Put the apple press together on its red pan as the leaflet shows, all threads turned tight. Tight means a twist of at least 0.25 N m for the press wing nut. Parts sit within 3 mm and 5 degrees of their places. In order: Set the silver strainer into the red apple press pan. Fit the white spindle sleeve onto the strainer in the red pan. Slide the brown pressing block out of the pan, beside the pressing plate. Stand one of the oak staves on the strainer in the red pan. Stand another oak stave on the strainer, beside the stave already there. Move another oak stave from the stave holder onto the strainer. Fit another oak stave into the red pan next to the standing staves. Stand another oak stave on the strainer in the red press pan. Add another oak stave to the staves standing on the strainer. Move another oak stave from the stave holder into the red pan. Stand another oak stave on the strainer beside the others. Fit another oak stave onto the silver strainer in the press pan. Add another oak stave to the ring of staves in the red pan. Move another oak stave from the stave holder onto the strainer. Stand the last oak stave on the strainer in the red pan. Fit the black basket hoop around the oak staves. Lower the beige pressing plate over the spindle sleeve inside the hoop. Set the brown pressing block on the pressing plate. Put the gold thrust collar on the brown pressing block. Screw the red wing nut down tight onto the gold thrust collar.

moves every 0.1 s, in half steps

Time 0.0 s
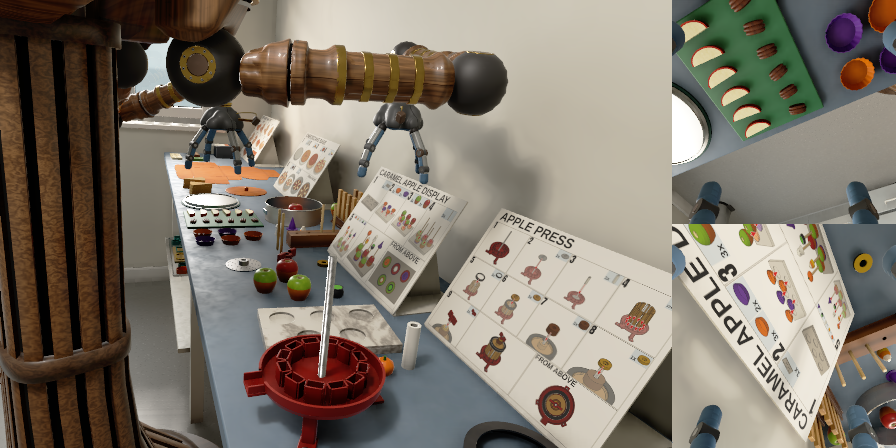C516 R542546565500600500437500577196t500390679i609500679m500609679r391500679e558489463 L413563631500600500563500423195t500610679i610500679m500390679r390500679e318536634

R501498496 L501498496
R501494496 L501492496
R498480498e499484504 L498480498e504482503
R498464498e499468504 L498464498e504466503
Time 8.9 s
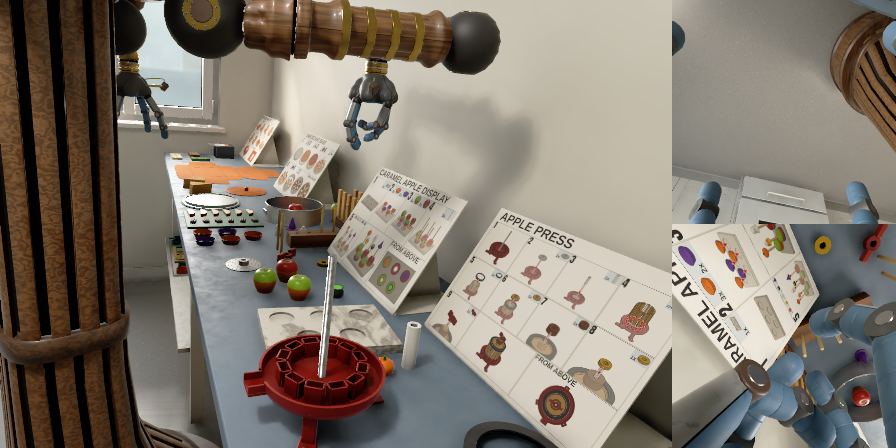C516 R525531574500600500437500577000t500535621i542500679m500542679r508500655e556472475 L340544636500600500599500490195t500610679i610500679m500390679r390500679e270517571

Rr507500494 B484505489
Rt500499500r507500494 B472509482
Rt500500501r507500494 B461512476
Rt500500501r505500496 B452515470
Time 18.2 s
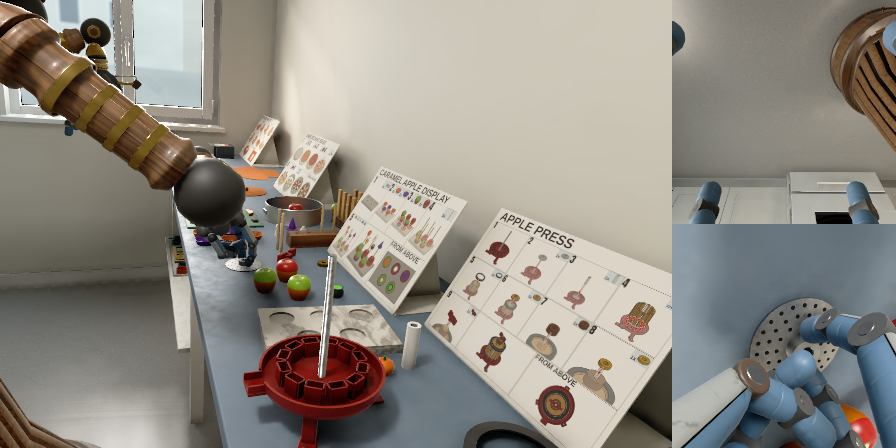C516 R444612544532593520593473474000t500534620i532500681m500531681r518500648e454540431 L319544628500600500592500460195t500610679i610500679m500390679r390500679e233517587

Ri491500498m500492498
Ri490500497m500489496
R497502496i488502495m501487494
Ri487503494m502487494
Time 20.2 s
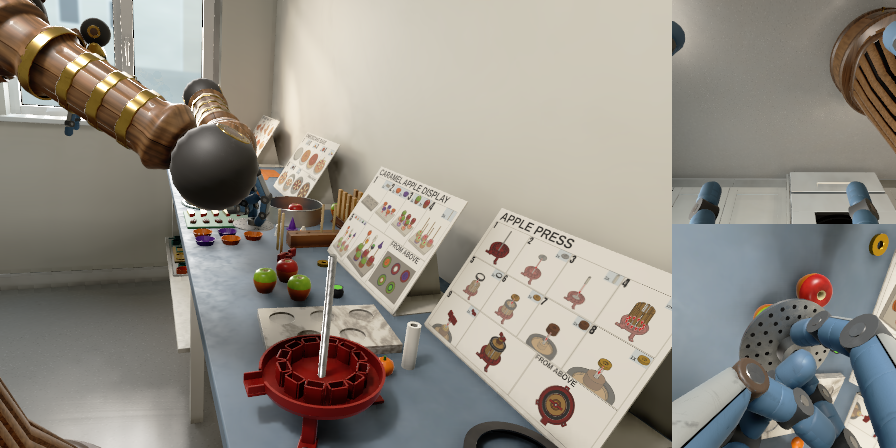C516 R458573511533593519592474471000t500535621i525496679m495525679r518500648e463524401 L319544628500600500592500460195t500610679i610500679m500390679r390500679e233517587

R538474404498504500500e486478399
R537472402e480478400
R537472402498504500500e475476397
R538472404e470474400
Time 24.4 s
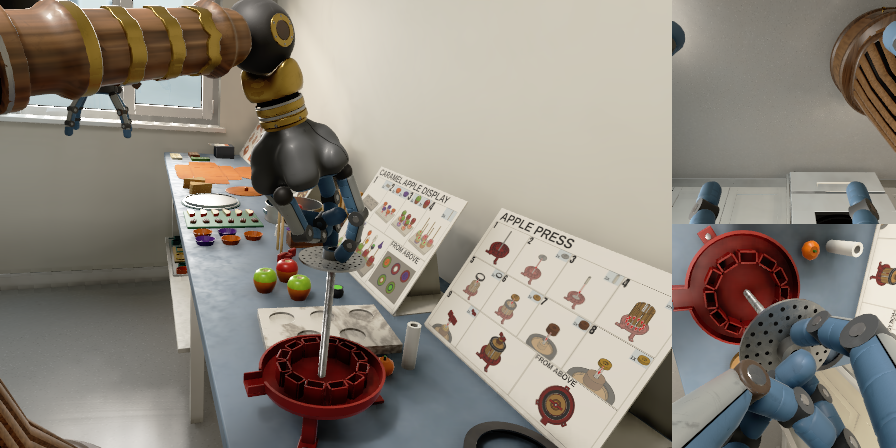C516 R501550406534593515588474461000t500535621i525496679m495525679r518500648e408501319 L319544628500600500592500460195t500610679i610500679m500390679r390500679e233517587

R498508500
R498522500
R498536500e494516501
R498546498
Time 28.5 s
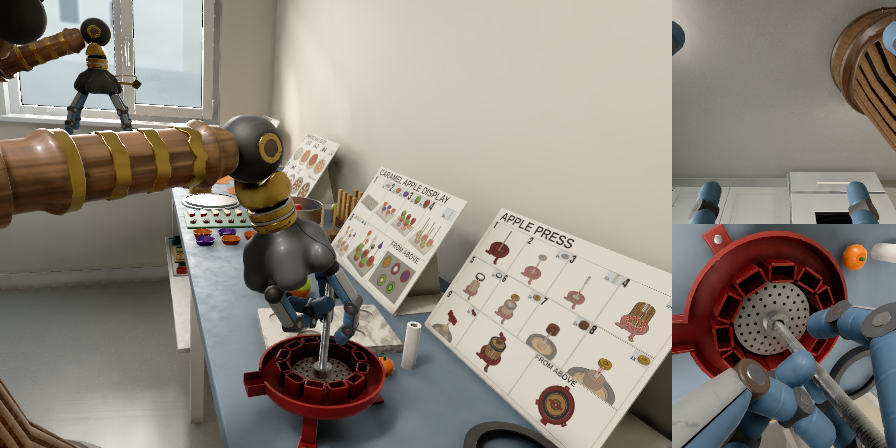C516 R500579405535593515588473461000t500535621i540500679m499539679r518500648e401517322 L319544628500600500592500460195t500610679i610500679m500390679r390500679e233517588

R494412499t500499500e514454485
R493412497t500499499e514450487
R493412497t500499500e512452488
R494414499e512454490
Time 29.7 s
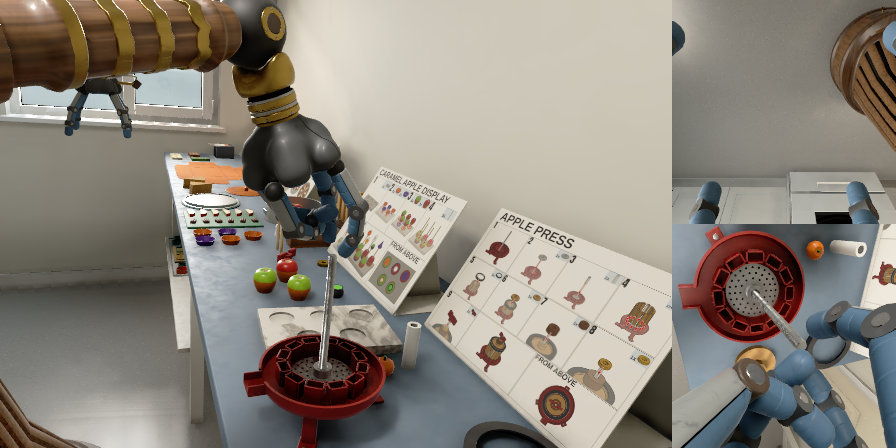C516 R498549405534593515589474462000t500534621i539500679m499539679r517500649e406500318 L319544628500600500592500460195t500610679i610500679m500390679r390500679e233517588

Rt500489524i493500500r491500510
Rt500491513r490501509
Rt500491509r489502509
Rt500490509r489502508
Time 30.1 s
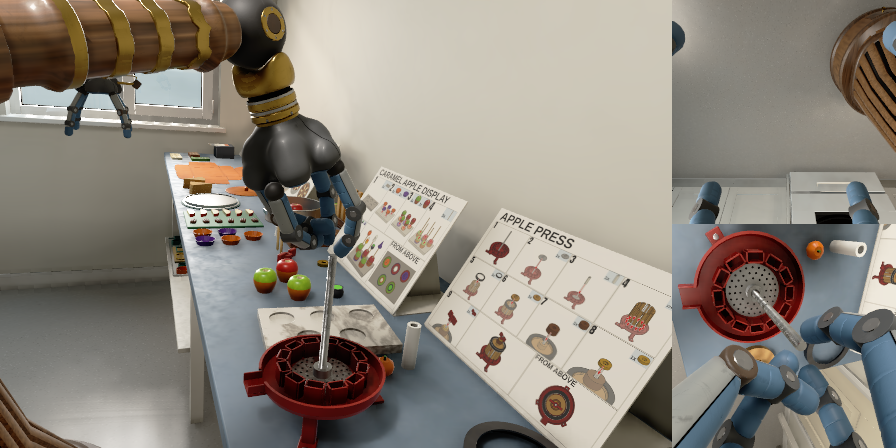C516 R498549405534593515589474462000t500521644i532500679m500532679r502500665e406500318 L319544628500600500592500460195t500610679i610500679m500390679r390500679e233517588

Rt500489511r490501507
Rt500489510r490500506
Rt500491505r491500505
Rt500491504r491500504
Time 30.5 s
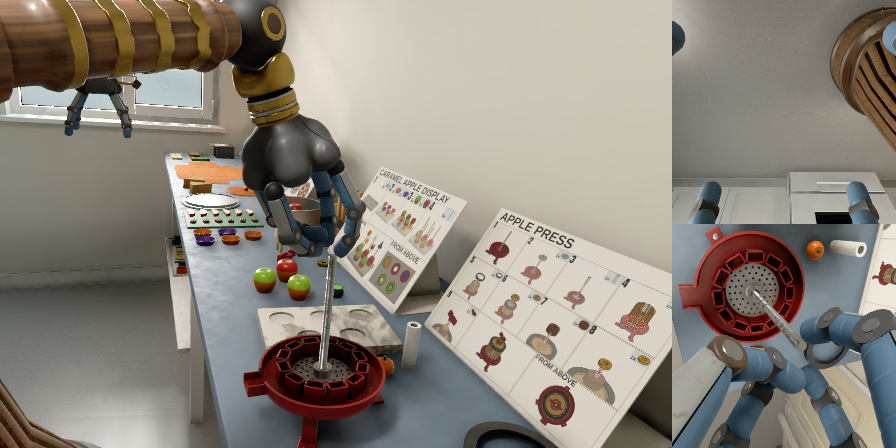C516 R498549405534593515589474462004t500509654i532500679m500532679r490500672e405500318 L319544628500600500592500460195t500610679i610500679m500390679r390500679e233517588

Rt500491504r491500503
Rt500490505r491500503
Rt500490506r491500503
R498496498t500489506r490500503
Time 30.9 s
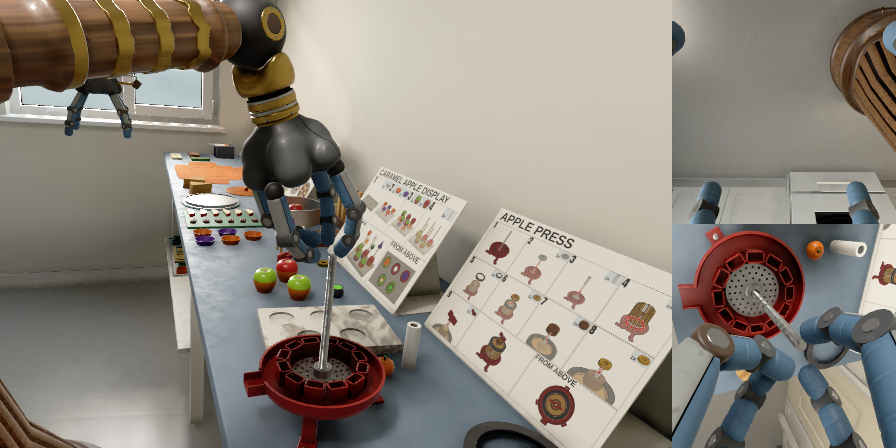C516 R498549405534593515589474462016t500497660i532500679m500532679r480500675e406500318 L319544628500600500592500460195t500610679i610500679m500390679r390500679e233517588

R502478500t500488507r490500503
R511462504498500502500t500489505r490500503
R544476519497500509500t500491502r492500502
R577500533494498513500t500491502e601470545
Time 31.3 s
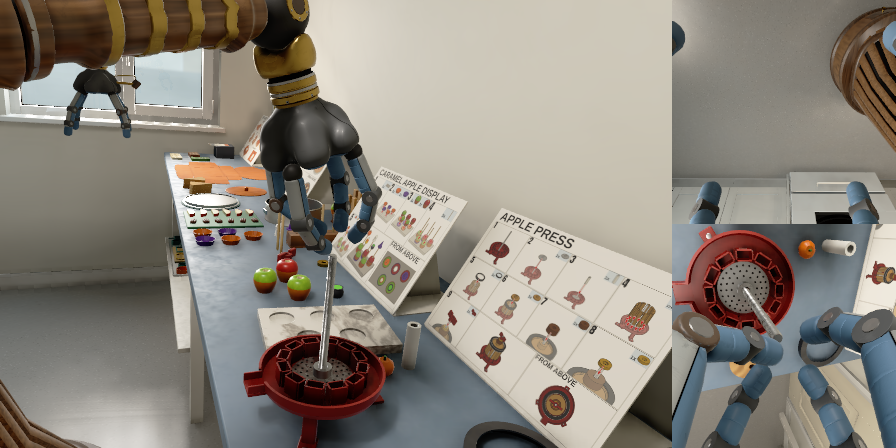C516 R505544407530594514590477462029t500484666i532500679m500532679r469500678e412496320 L319544627500600500592500460195t500610679i610500679m500390679r390500679e233517588

R591524541493498516500t500487509e610474558
R589538541492500514500e601486563
R581544544492500514500t500491508e596496572
R576542549492500514500t500494505e594500581
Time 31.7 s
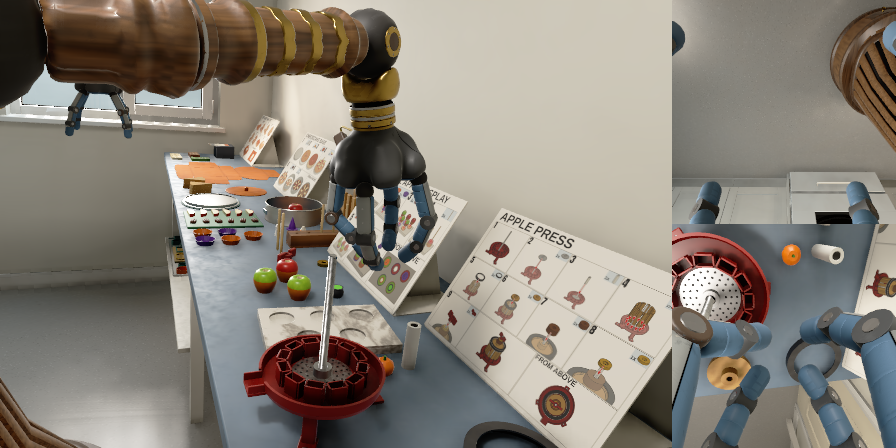C516 R522552416519598509592485464041t500472675i532500679m500532679r467500679e436492335 L320544628500600500592500460195t500610679i610500679m500390679r390500679e233517588

R571542558492500514500e591502589
R565546566492500514500e586504596
R559546571492500512500e579500600
R555548571492500512500
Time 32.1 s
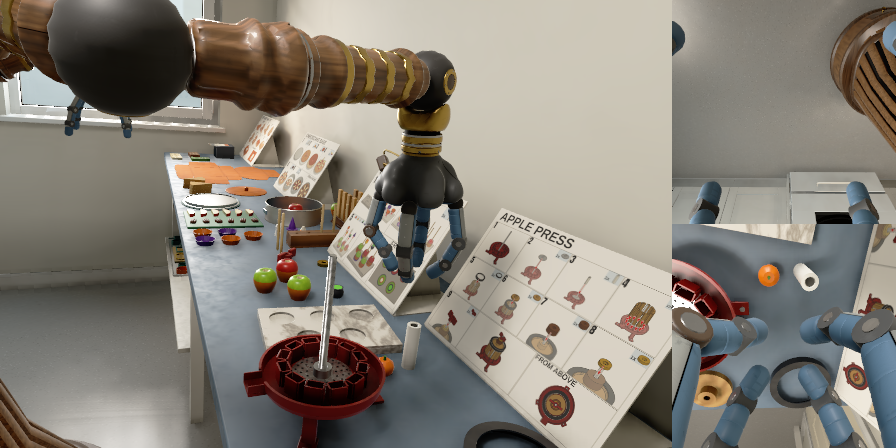C516 R537562430507600504593495464045t500468679i532500679m500532679r467500679e455493356 L319544628500600500592500460195t500610679i610500679m500390679r390500679e233517587

R548556567494500509500
R541566558495500507500
R524564534497500505500
R506554513e510518531
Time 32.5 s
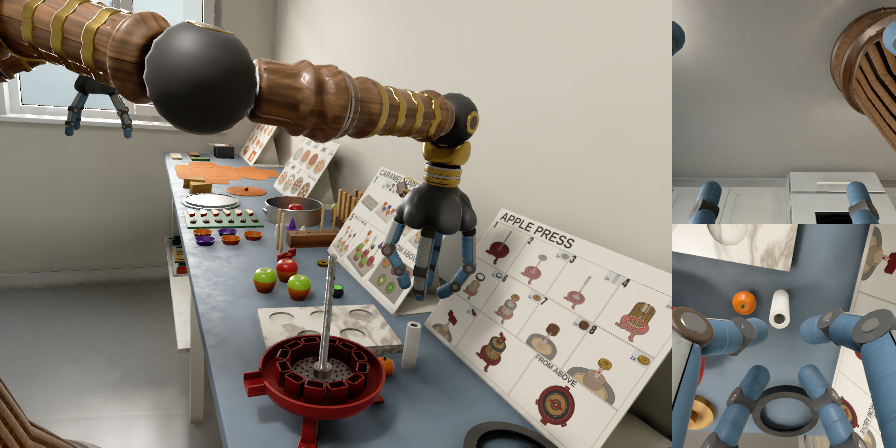C516 R546577442499600500594501465045t500468679i532500679m500532679r467500679e465497376 L319544628500600500592500460195t500610679i610500679m500390679r390500679e233517587

R500530498e501510508
hold
R497500496
hold
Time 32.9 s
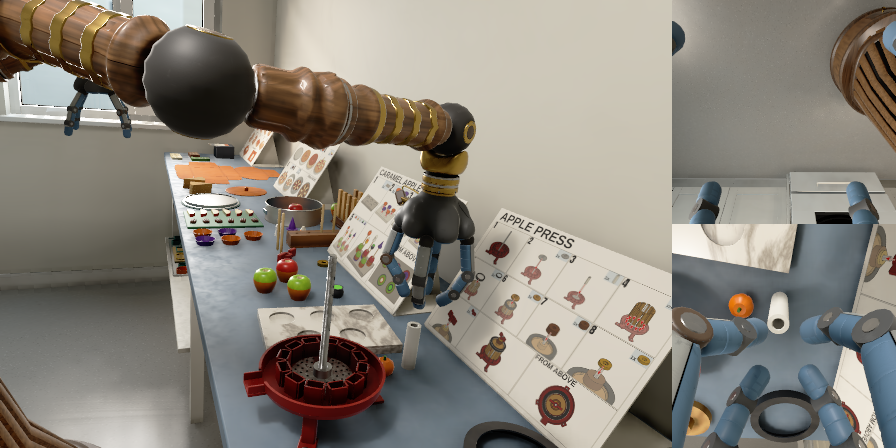C516 R546579442500600500594500465045t500468679i532500679m500532679r467500679e465498376 L319544628500600500592500460195t500610679i610500679m500390679r390500679e233517587

hold
hold
hold
hold
R499498496
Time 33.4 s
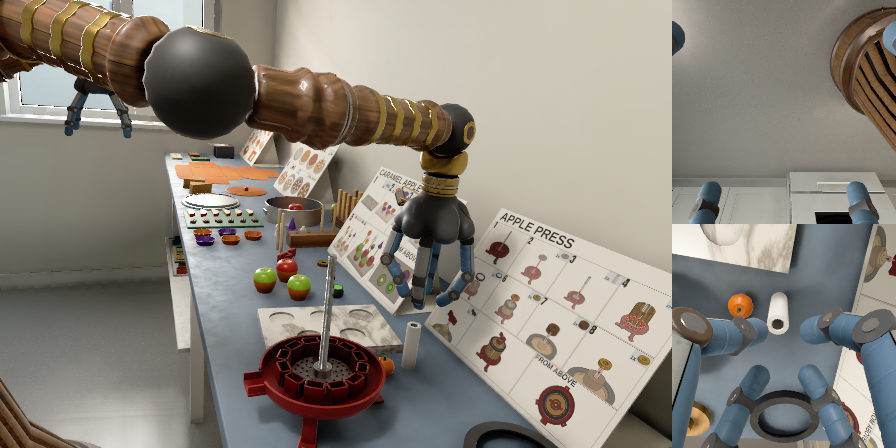C516 R546579442500600500594500465045t500468679i532500679m500532679r467500679e465499376 L319544628500600500592500460195t500610679i610500679m500390679r390500679e233517587

hold
hold
hold
R494514499
R491530497
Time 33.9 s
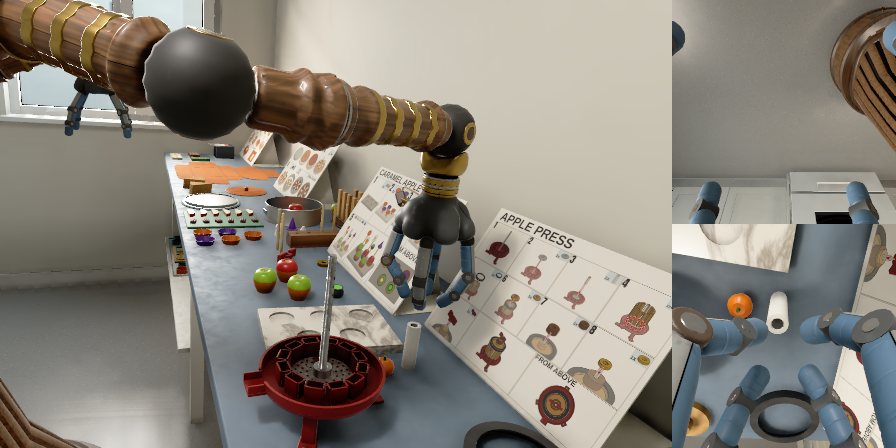C516 R546580442500600500594500465045t500468679i532500679m500532679r467500679e465499376 L319544628500600500592500460195t500610679i610500679m500390679r390500679e233517587

R489544498
R492550499
R494548499
R496538499e499514508
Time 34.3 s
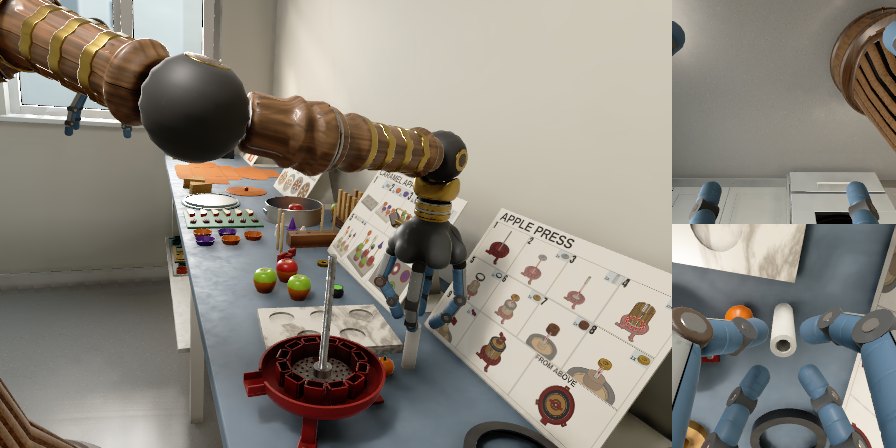C516 R544590442500600500594500465045t500468679i532500679m500532679r467500679e463505377 L319544628500600500592500460195t500610679i610500679m500390679r390500679e233517587

R496528499
R498518498
R498508498
hold
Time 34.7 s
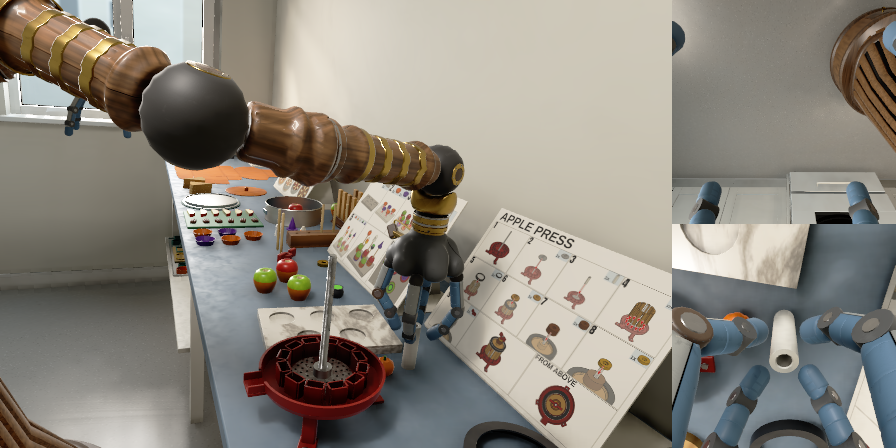C516 R544595442500600500594500465045t500468679i532500679m500532679r467500679e463507378 L319544628500600500592500460195t500610679i610500679m500390679r390500679e233517587

hold
hold
Rt500505500i495500500m500495500r505500500
hold
Rt500505500i495500500m500495500
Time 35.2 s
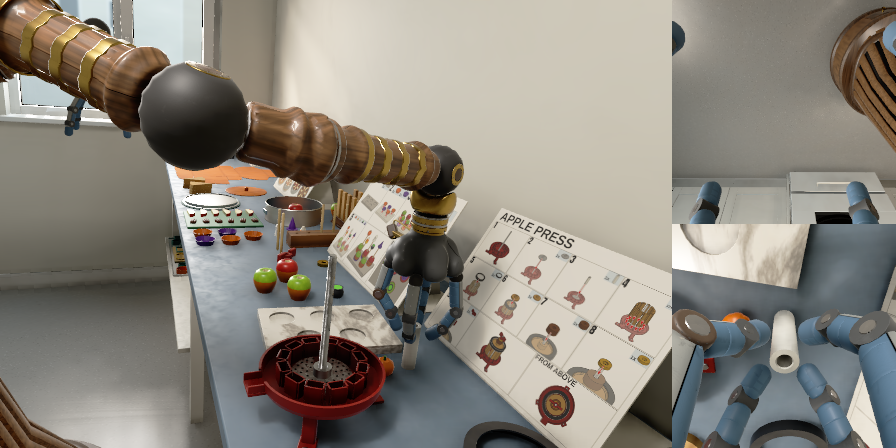C516 R544595442500600500594500465041t500470679i530500679m500531679r469500679e463507377 L319544628500600500592500460195t500610679i610500679m500390679r390500679e233517587

Rt500505500i495500500m500495500r505500500
Rt500505500i495500500m500495500r505500500
Rt500505500i495500500m500495500r505500500
Rt500505500i495500500m500494500r505500500
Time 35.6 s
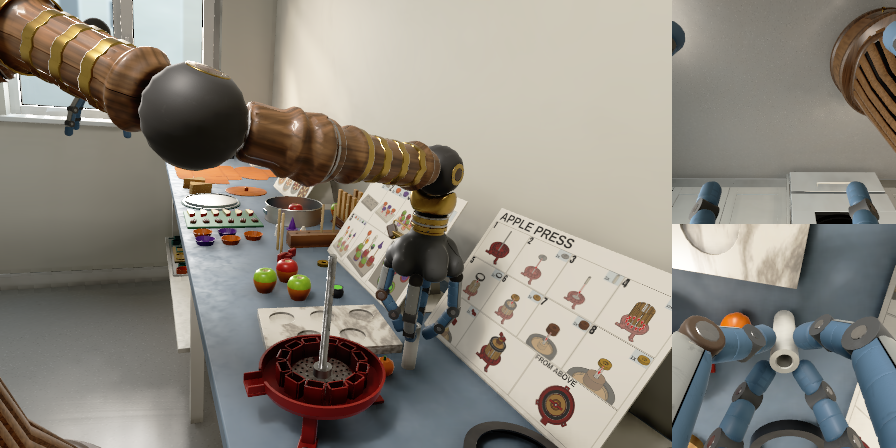C516 R544595442500600500594500465027t500477679i524500679m500524679r476500679e463507377 L319544628500600500592500460195t500610679i610500679m500390679r390500679e233517587

Rt500505500i495500500m500494500r505500500
Rt500505500i494500500m500494500r505500500
Rt500500499i497500500m500499499r506500500
Rt500504498i495500497m500493496r505500497
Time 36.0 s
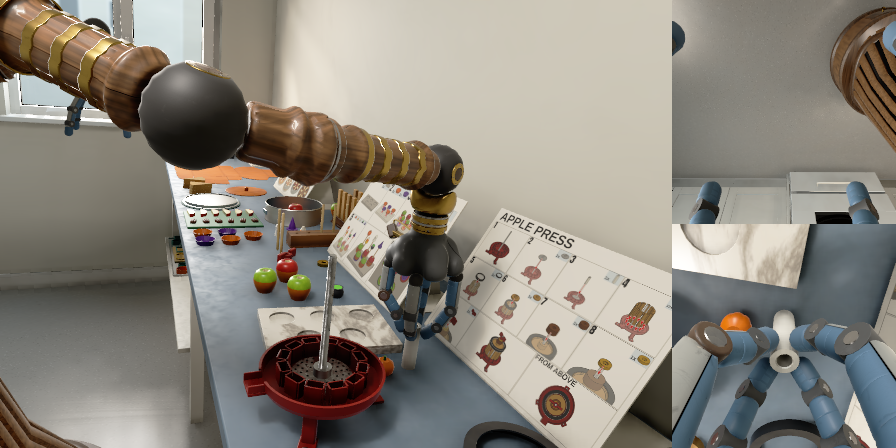C516 R544595442500600500594500465022t500480680i521500680m500521681r479500680e463507377 L319544628500600500592500460195t500610679i610500679m500390679r390500679e233517587

Rt500509495i488500493m500486492r511500493
Rt500513493i482500489m500480489r517500489
Rt500513493i482500489
R498492498i482501490
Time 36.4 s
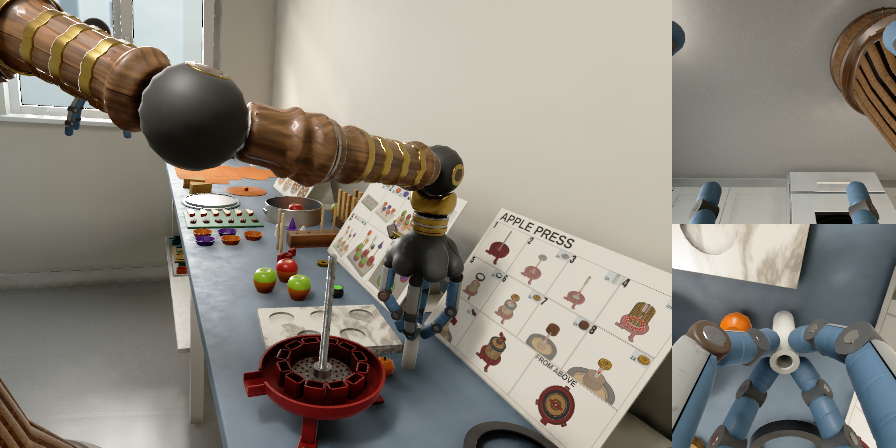C516 R544595442500600500594500465019t500481678i519499679m501520679r480500678e463507378 L319544628500600500592500460195t500610679i610500679m500390679r390500679e233517587

R498482498
R500458498
R500426498
R496402499e508450486
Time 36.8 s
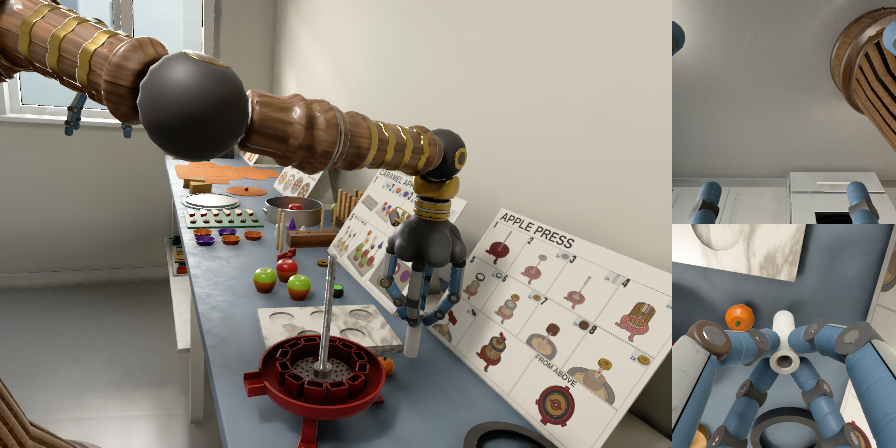C516 R544586442500600500594500465019t500482678i519499679m501520679r480501678e464503376 L319544628500600500592500460195t500610679i610500679m500390679r390500679e233517587

R493396497e508444486
R485400486e502450479
R471408473e491458463
R456418461e481462449
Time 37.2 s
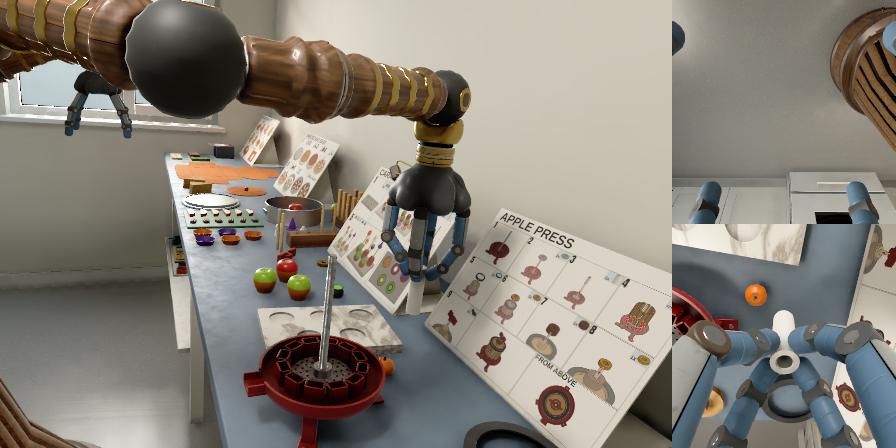C516 R541565439501600500594499465019t500482678i519499679m501520679r480501678e463492368 L319544628500600500592500460195t500610679i610500679m500390679r390500679e233517587

R445428451
R440434446
R437438444
R436440446e461472442
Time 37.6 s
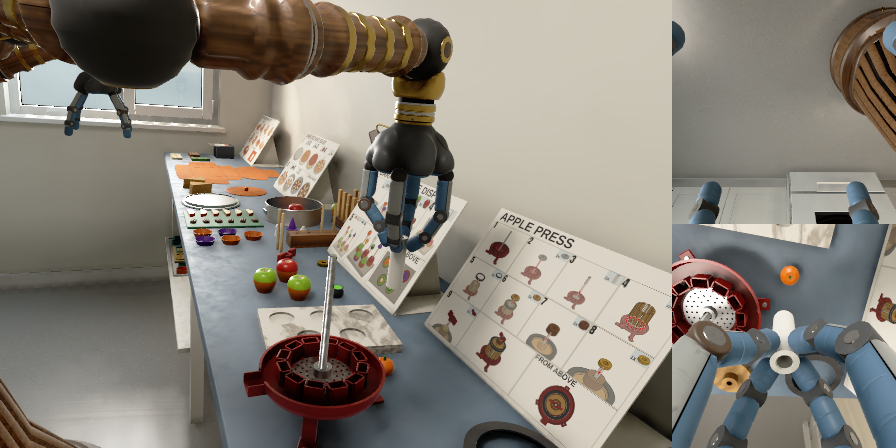C516 R528550428501600500594499465019t500482678i519499679m501520679r480501678e455486354 L319544628500600500592500460195t500610679i610500679m500390679r390500679e233517587

R438438446i483502491m499481490r516498491e460468444
R437438444e458468447
R435440444
R435438445
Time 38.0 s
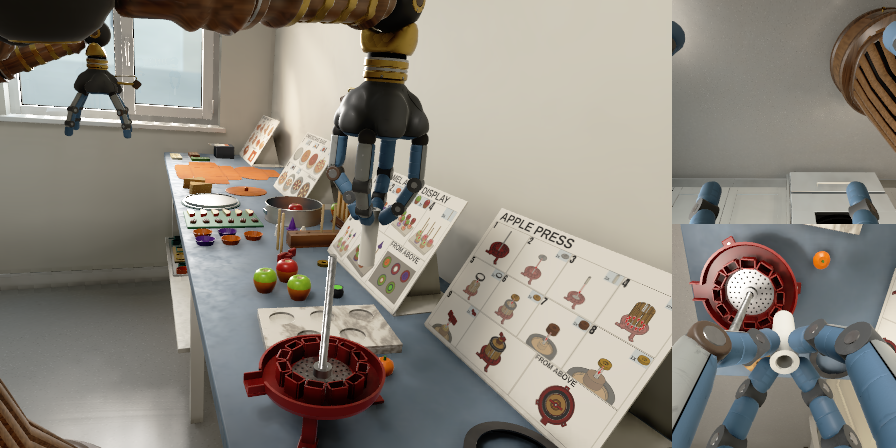C516 R515536417501600500594499465019t500482678i519500679m500520679r480500678e444480340 L319544628500600500592500460195t500610679i610500679m500390679r390500679e233518587

R438440446e450452450
R448462457e456438461 Le500496500
R467494473e471468477
R486512488
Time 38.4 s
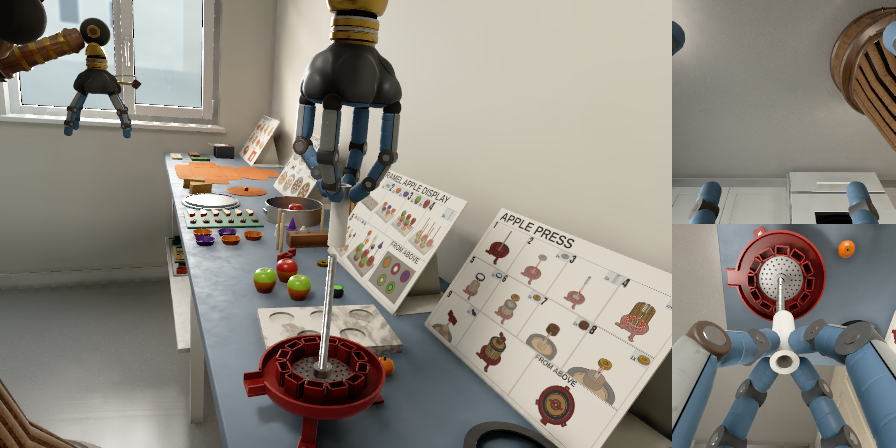C516 R504529408501600500594499465019t500481678i519500679m500520679r480500678e434471331 L319544627500600500592500460195t500610679i610500679m500390679r390500679e233517587

R497508496
R500502498498500502500
hold
hold
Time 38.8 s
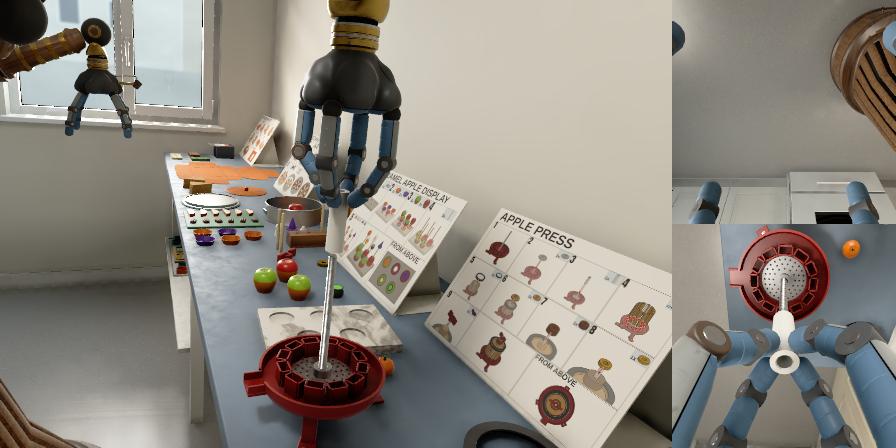C516 R504530407500600500594500465019t500482678i519500679m500520679r480500678e434472331 L319544628500600500592500460195t500610679i610500679m500390679r390500679e233517587

hold
hold
R496498499
hold
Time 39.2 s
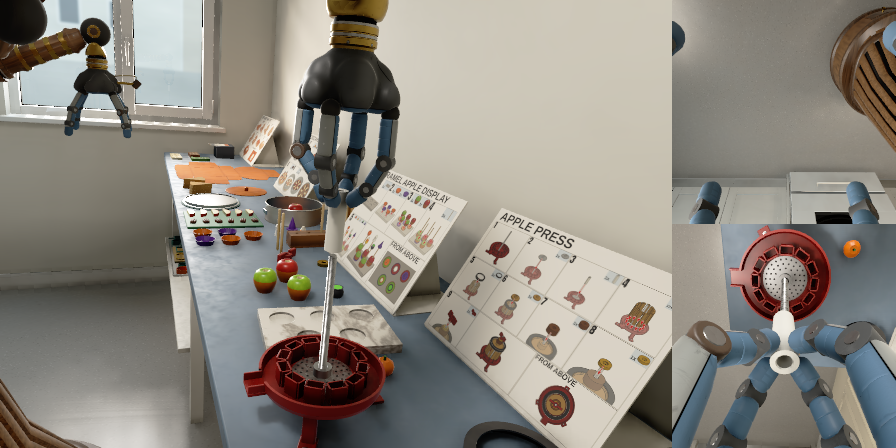C516 R504530407500600500594500465019t500482678i519500679m500520679r480500678e434472331 L319544628500600500592500460195t500610679i610500679m500390679r390500679e233517587

hold
hold
R498504500
R498512502
R498516500
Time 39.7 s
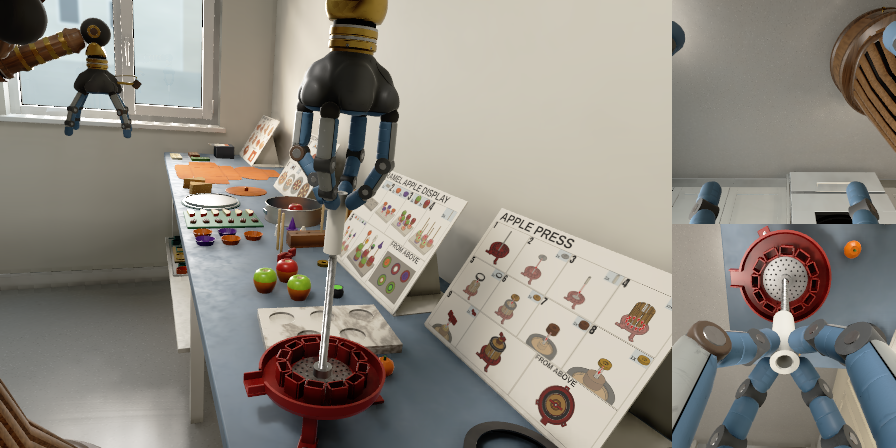C516 R504531407500600500594500465019t500482678i519500679m500520679r480500678e434472331 L319544628500600500592500460195t500610679i610500679m500390679r390500679e233517587

R498514498
R498508498
hold
hold
R498498500
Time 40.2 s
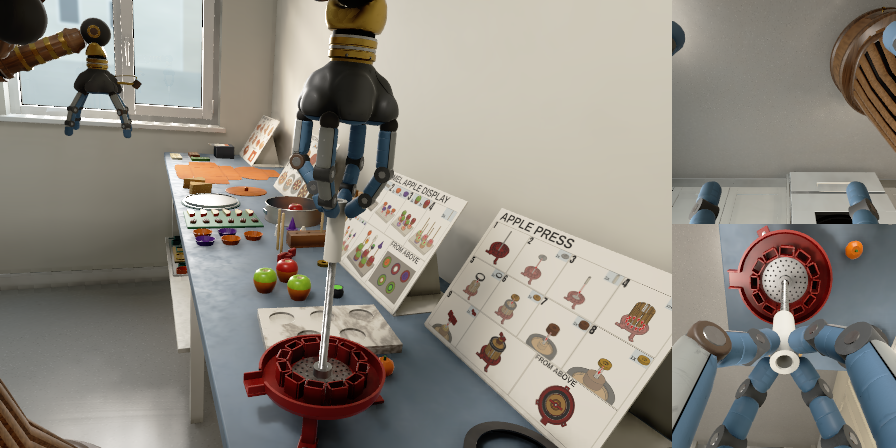C516 R504534407500600500594500465019t500481678i519500679m500520679r480500678e434474331 L319544628500600500592500460195t500610679i610500679m500390679r390500679e233517587

hold
Ri483503490r516500491
hold
R498498500
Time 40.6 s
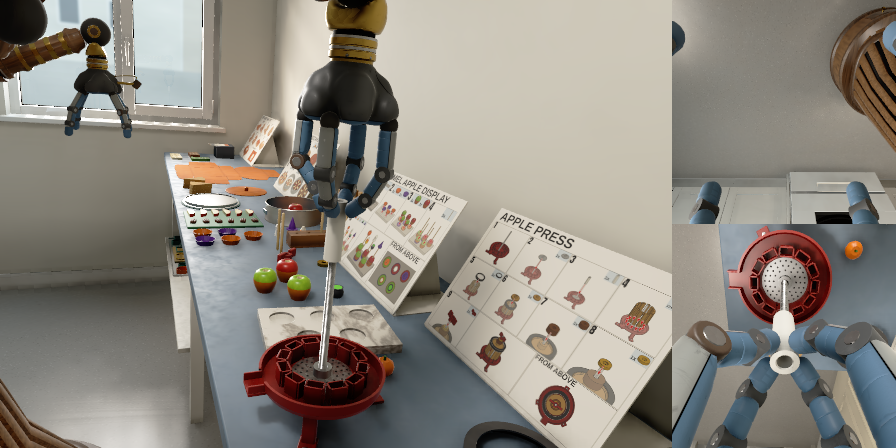C516 R504534407500600500594500465019t500482678i519500679m500520679r480500678e434474331 L319544628500600500592500460195t500610679i610500679m500390679r390500679e233517587

hold
hold
hold
R498512498
R498528498
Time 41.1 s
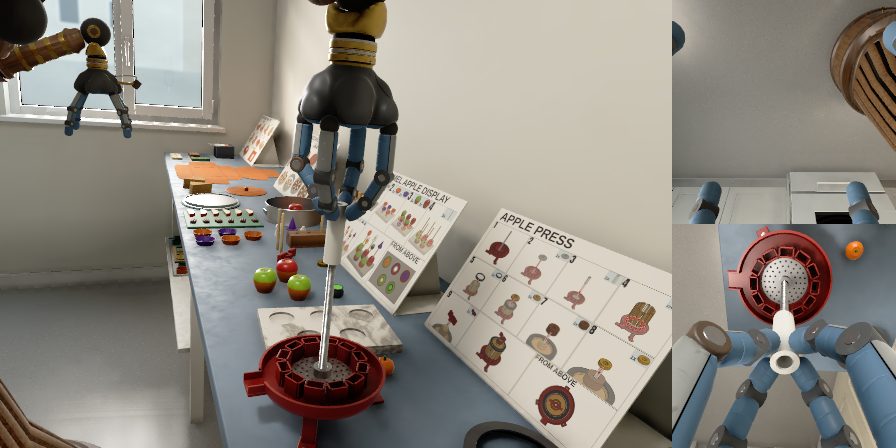C516 R504536407500600500594500465019t500482678i519500678m500520679r480500678e434475331 L319544628500600500592500460195t500610679i610500679m500390679r390500679e233517587

R500544500
R500554500e498524498
R498560500
R498560498
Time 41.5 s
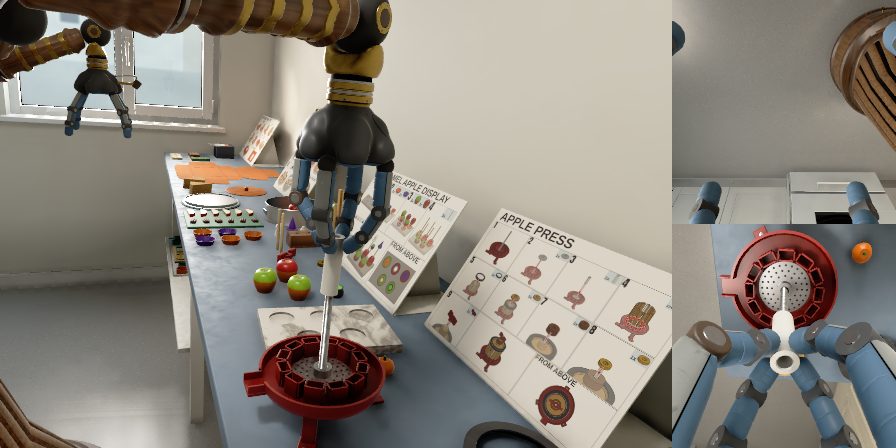C516 R504546407499600500594500465019t500482678i519500678m500520679r480500678e434480331 L319544628500600500592500460195t500610679i610500679m500390679r390500679e233517588

R498560498
R498560500
R498558500e496528501
R498560500e494528499
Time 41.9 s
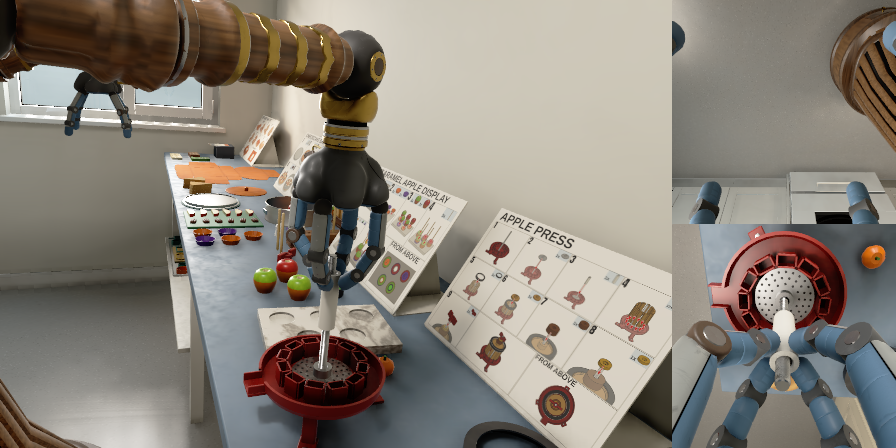C516 R504561407499600500594500465019t500482678i519500678m500520679r480500678e433488332 L319544628500600500592500460195t500610679i610500679m500390679r390500679e233517588

R498560500e496532503
R498558500e497536505
R498548498e496526503
R498538500e496518501
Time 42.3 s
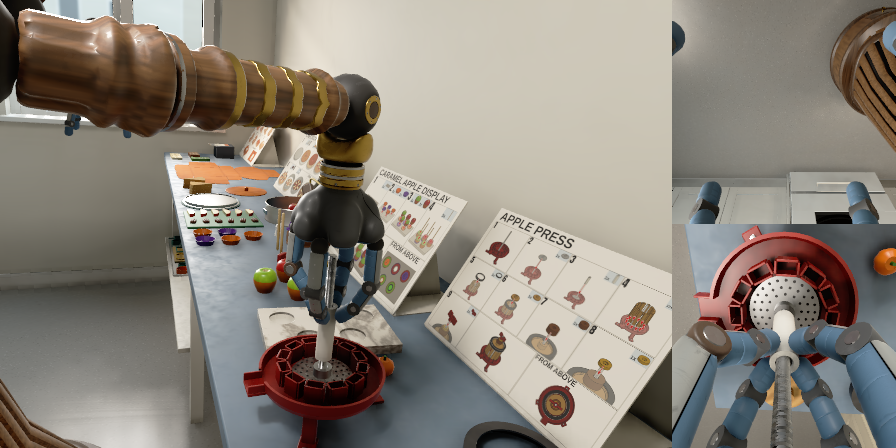C516 R504574407499600500594500465019t500482678i519500678m500520679r480500678e433495332 L319544628500600500592500460195t500610679i610500679m500390679r390500679e233517587

R498526500
R498514500
R498506500
Rt500511494i484501491m499481489r517500491
hold
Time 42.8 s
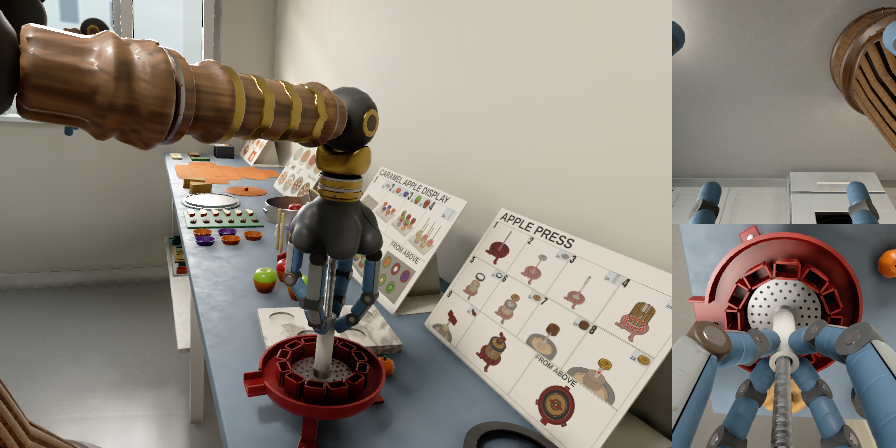C516 R504577407500600500594500465019t500482678i519500678m500520679r480500678e432497333 L319544628500600500592500460195t500610679i610500679m500390679r390500679e233517587

hold
Rt500506497i492501496m500490495r509500496
R498498498t500501500i500501500m500500501r501500500
Rt500499500i501500500m500501500r499500500
R498496500t500498500i501500500m500502500r498500500
Rt500498499i502500499m500502499r498500499
